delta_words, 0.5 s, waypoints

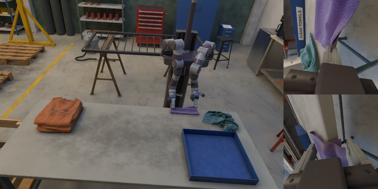R 344 1138 1373, -4 50 -87, 3 87 50, 77. L 569 1123 1396, -4 50 -87, 3 87 50, 3. Base. Camera 1952, 3 58 81, 100 -5 0

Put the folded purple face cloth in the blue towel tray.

R up 20 away 11 tipaway 0 close 29 L right 0 open 2
